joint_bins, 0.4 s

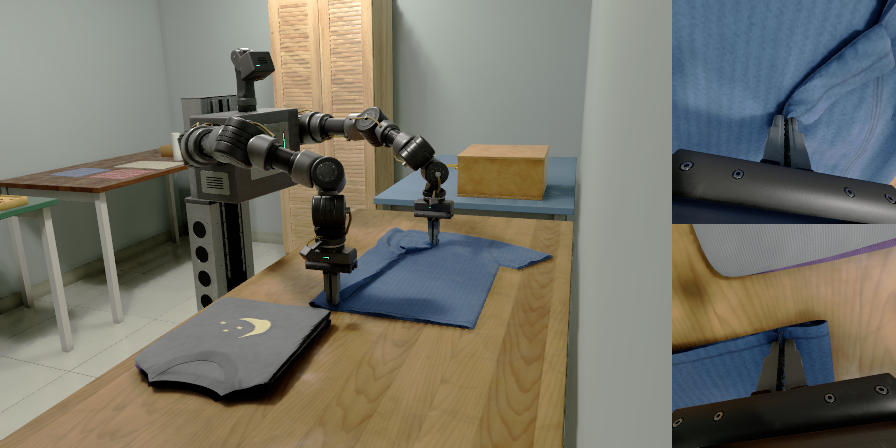R joints 102 34 -130 60 -66 25 -160, 629 -440 23, 0 0 -100, -99 -14 0, 4. L joints 97 -11 -137 37 -62 42 -116, 673 78 27, 0 0 -100, -99 -13 0, 3. Torso joints 622. Base. Camera 1278 -1471 527, -51 82 -26, 86 51 -4

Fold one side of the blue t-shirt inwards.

128 128 128 128 128 128 128 9 127 127 126 125 128 130 127 0 128 128 128 128
